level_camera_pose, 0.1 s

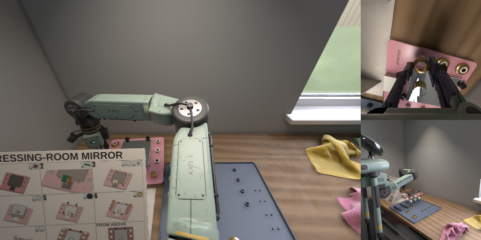R -319 473 414, 1 100 -1, -34 1 94, 38. Base. Camera 547, 0 56 83, 100 0 0
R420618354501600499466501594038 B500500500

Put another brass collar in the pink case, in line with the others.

R419621354500600500466500594028
